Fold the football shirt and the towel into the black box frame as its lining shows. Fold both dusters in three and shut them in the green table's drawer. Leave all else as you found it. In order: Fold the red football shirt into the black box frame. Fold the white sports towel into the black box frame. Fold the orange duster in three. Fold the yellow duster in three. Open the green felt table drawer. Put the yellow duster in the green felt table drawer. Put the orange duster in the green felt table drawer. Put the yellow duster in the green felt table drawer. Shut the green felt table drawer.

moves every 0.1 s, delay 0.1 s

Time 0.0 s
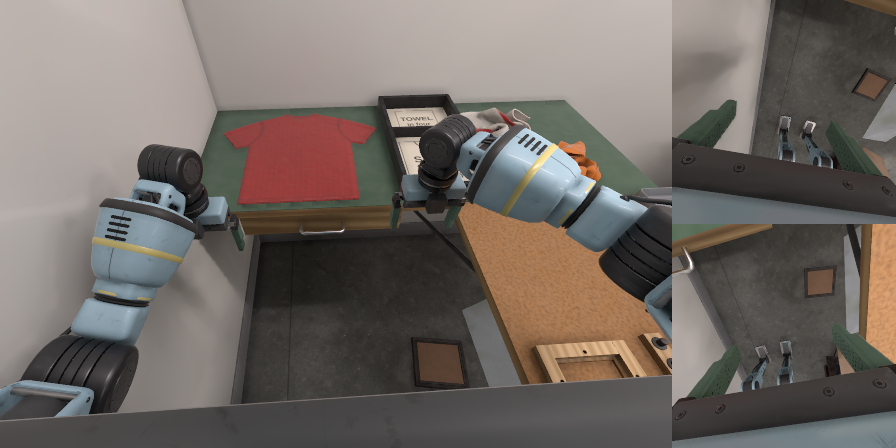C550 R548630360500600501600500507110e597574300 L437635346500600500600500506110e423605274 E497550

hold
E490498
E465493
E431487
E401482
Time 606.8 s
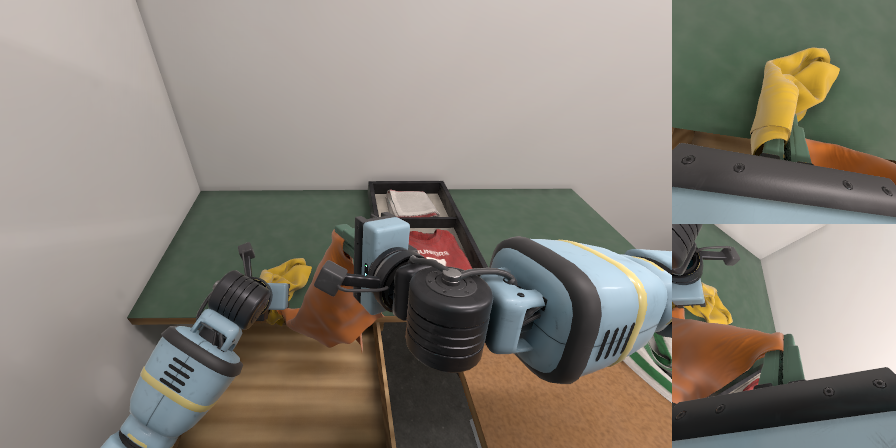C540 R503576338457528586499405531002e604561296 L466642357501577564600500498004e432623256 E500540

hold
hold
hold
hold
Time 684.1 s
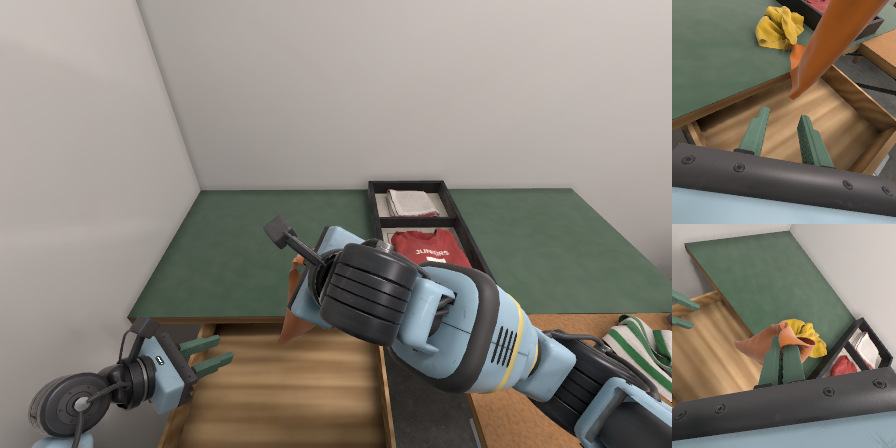C540 R488587331465561571536439571002e574593292 L451635320558553562573500431036e425629214 E500540

R492490499505490490500
R492489499505490490500
R492489499505490490500
R492490499505490490500
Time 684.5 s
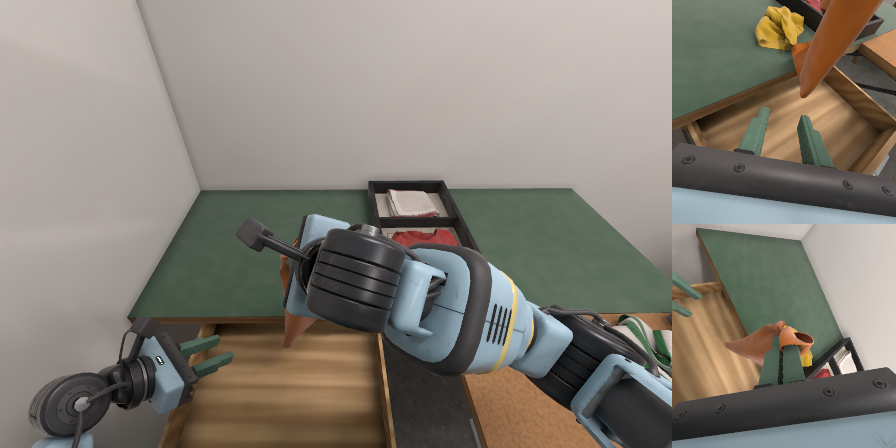C540 R485582330463561570515430569002e572586297 L451635320558553562573500431036e425629214 E500540

R492489499506490490500
R492488499506489490500
R492489499505490490500
R492491499505490489500
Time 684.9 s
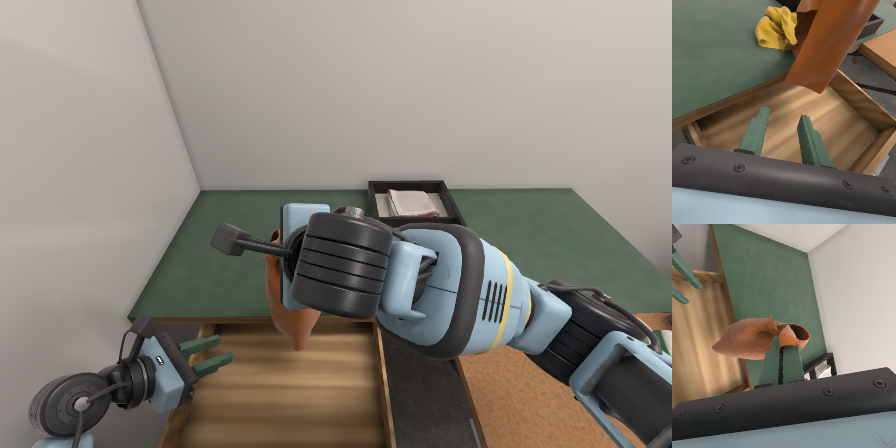C540 R482577330462561569493423564002e570579300 L451635320558553562573500431036e425629214 E500540

R492493499505490489500
R493496498505489490500
R494498498506489489500
R494499498506490489500
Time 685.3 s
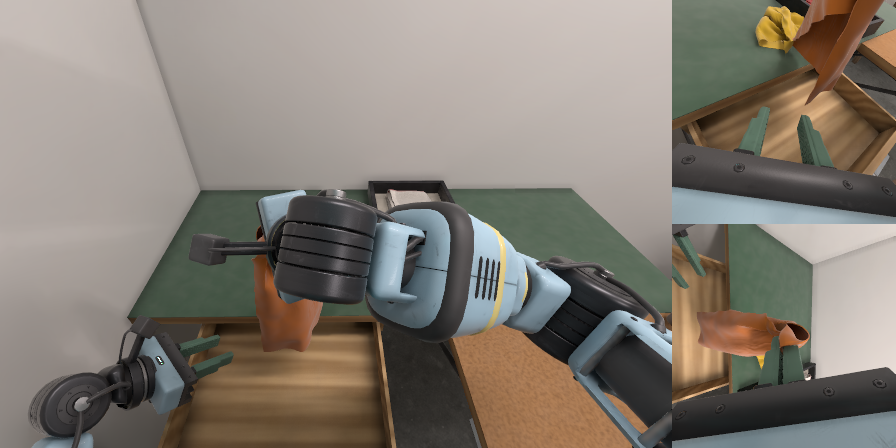C540 R478575329461562568471421555002e569573302 L451635320558553562573500431036e425629214 E500540

R493499498505489489500
R493499497505489489500
R494498497506489490500
R494498498506489490500
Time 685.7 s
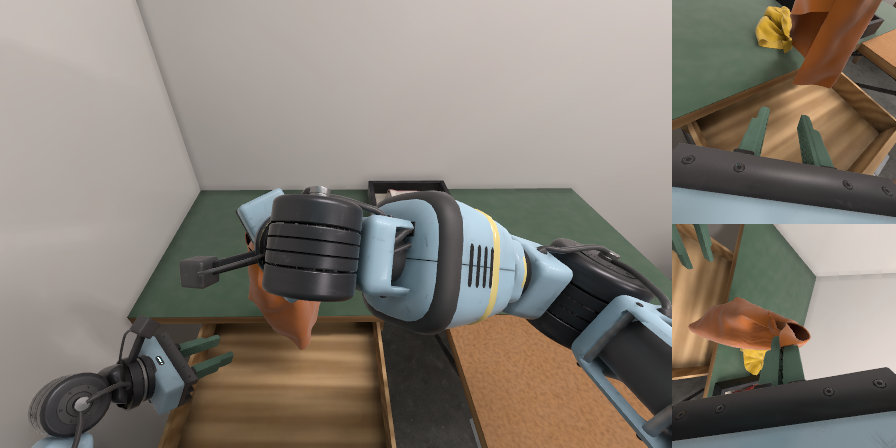C540 R475574328461562568450424541002e568568304 L451635320558553562573500431036e425629214 E500540

R494498498505490489500
R493499497505490489500
R493499497506489489500
R494498498506489489500
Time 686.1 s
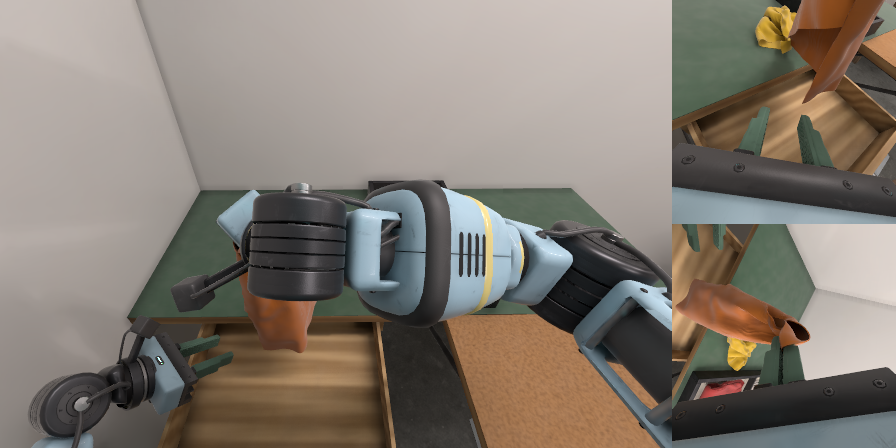C540 R473574327461563567433431526002e566562305 L451635320558553562573500431036e425629214 E500540

R494498498506489489500
R494498498505489489500
R494499498505490489500
R494499498505490490500
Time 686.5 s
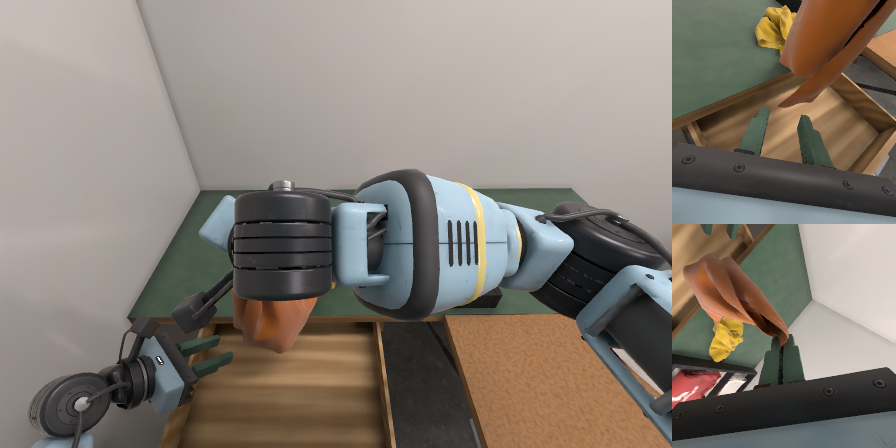C540 R470573326460564566421440510002e565558306 L451635320558553562573500431036e425629214 E500540

R496499498503494494500
R499500499501498498500
R500500500
hold
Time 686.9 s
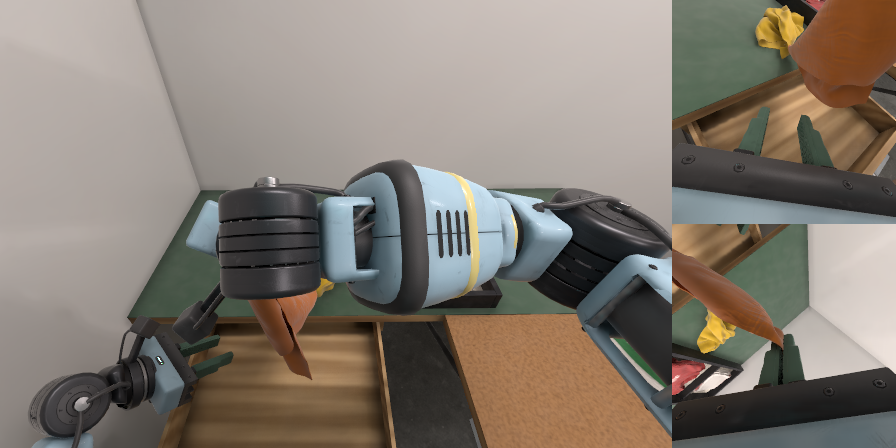C540 R469573325461564565415448500002e564555306 L451635320558553562573500431036e425629214 E500540

hold
hold
hold
hold
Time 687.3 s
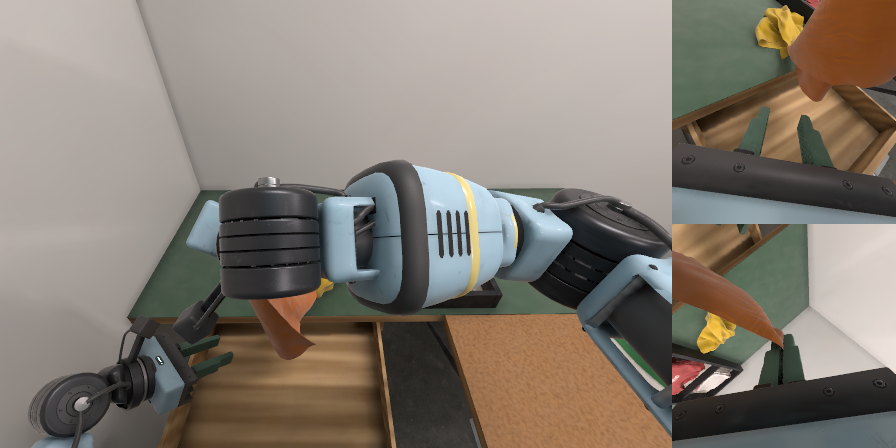C540 R469573326461564565415448500002e564555306 L451635320558553562573500431036e425629214 E500540

hold
hold
hold
hold
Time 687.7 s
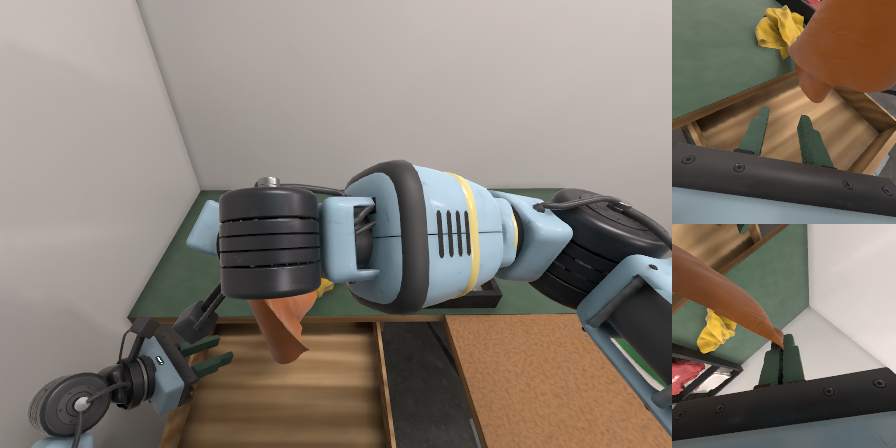C540 R469573326461564565415448500002e564555306 L451635320558553562573500431036e425629214 E500540

hold
hold
hold
hold
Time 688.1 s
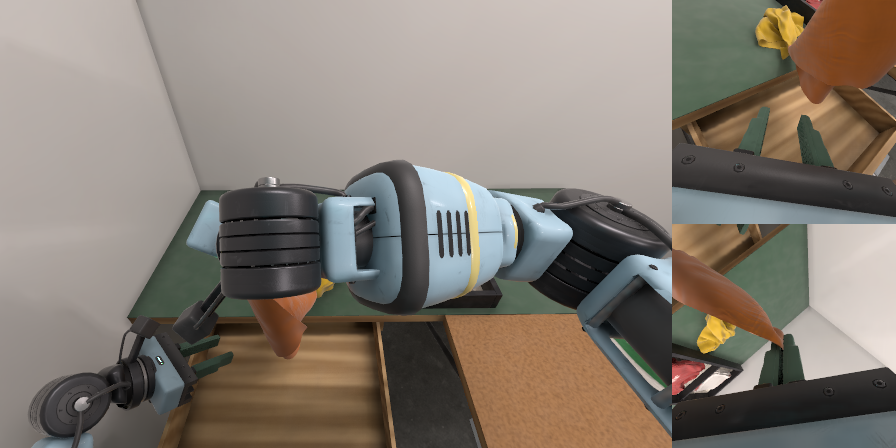C540 R469573326461564565415448500002e564555306 L451635320558553562573500431036e425629214 E500540

hold
hold
hold
hold
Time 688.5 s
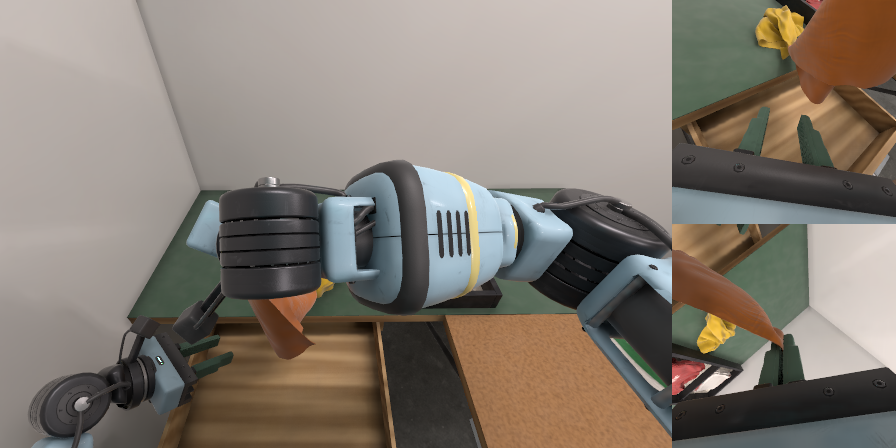C540 R469573326461564565415448500002e564555306 L451635320558553562573500431036e425629214 E500540

hold
hold
hold
hold
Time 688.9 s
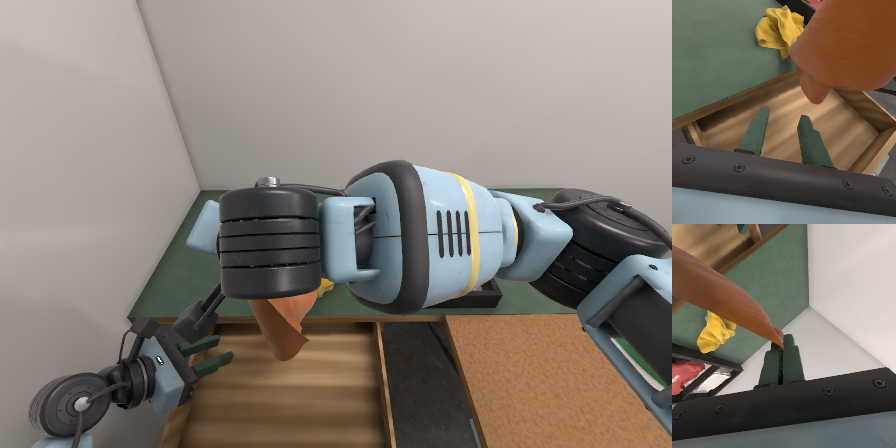C540 R469573326461564565415448500002e564555306 L451635320558553562573500431036e425629214 E500540

hold
hold
hold
hold
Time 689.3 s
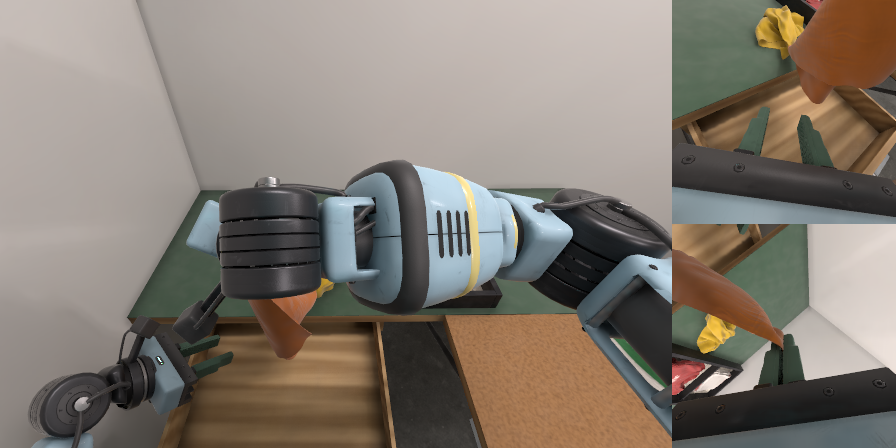C540 R469573326461564565415448500002e564555306 L451635320558553562573500431036e425629214 E500540

hold
hold
hold
hold
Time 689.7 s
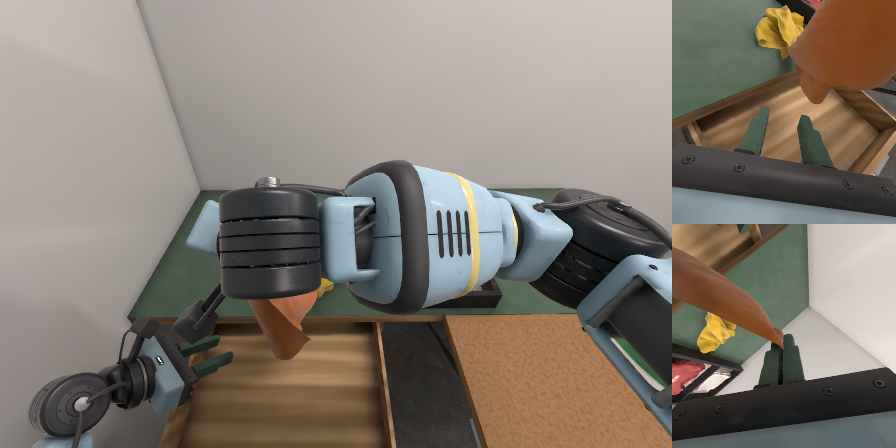C540 R469573326461564565415448500002e564555306 L451635320558553562573500431036e425629214 E500540

hold
hold
hold
hold
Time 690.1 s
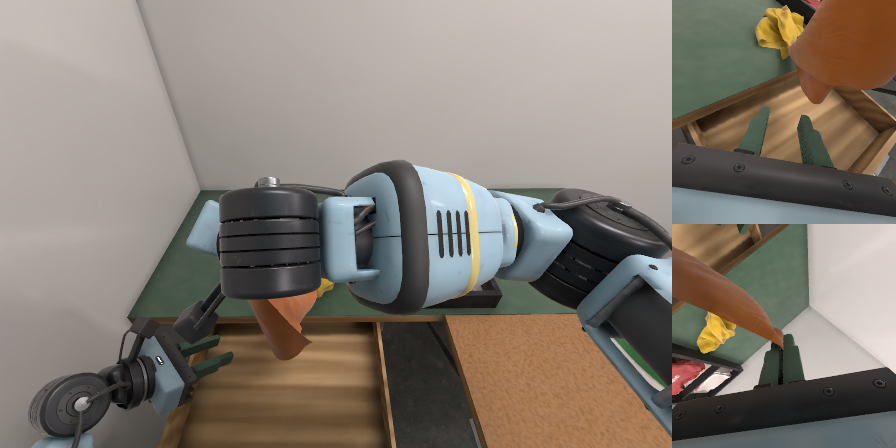C540 R469573326461564565415448500002e564555306 L451635320558553562573500431036e425629214 E500540

hold
hold
hold
hold
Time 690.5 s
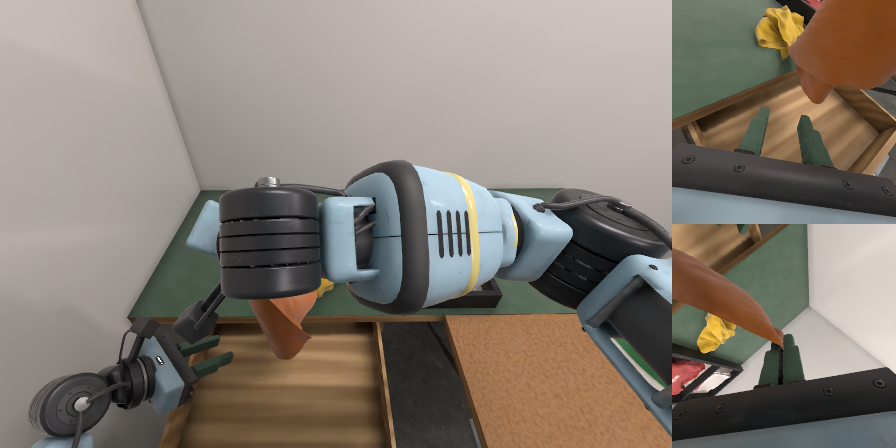C540 R469573326461564565415448500002e564555306 L451635320558553562573500431036e425629214 E500540

hold
hold
hold
R500500500497505505500
R500501500494510510500
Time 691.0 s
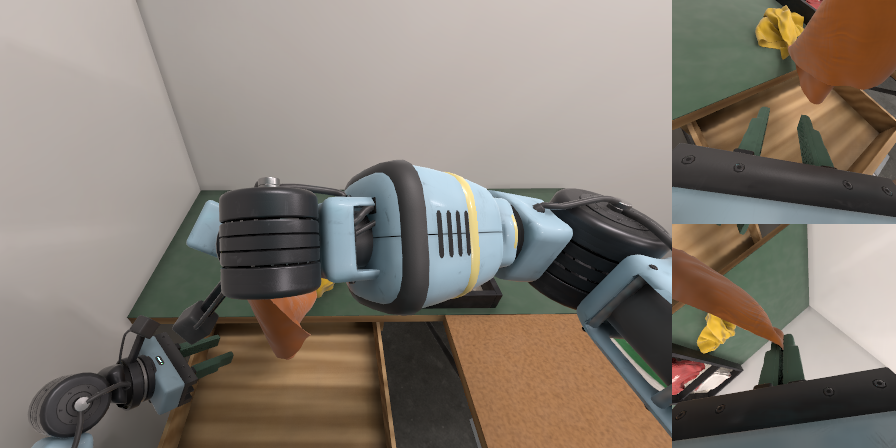C540 R469573326461564566415447501002e564555306 L451635320558553562573500431036e425629214 E500540

R499501500493512511500
R499500500493512512500
R499500500493512512500
R500500500493512512500
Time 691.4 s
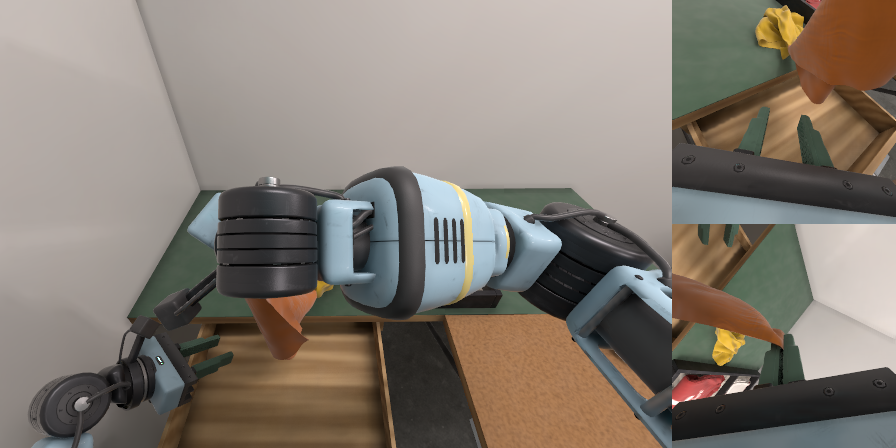C540 R468573326461565565428434521002e562561305 L451635320558553562573500431036e425629214 E500540

R499500500493512512500
R499500500493512512500
R499499500493512512500
R499500500493511512500
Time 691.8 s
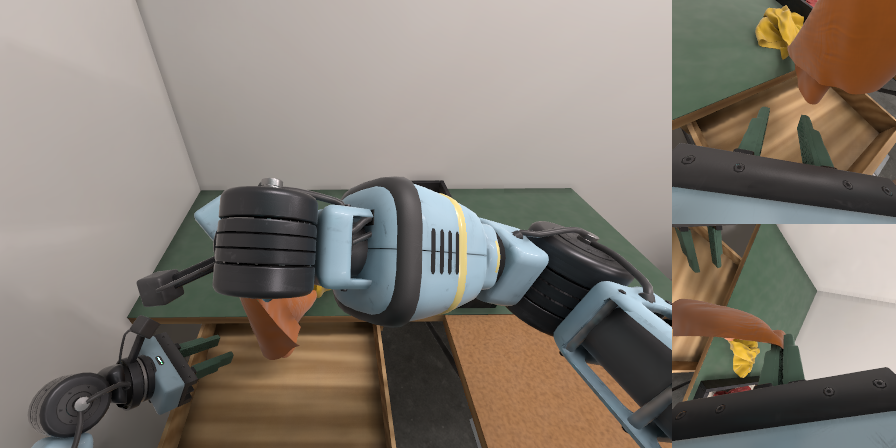C540 R468573326461565565446426541002e560566304 L451635320558553562573500431036e425629214 E500540

R500500500493511512500
R500500500493512512500
R499499500493512511500
R499500500493512511500
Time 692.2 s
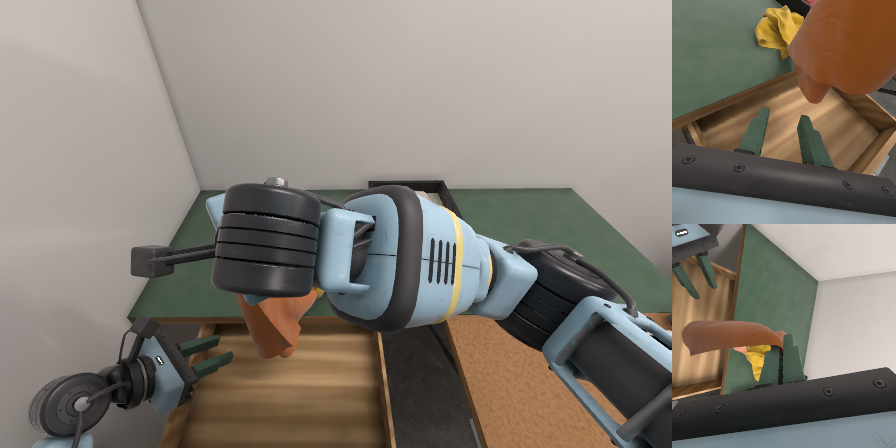C540 R468573325460565565466424555002e559570303 L451635320558553562573500431036e425629214 E500540

R499500500493512512500
R499500500493512512500
R500500500493512512500
R499500500493512512500
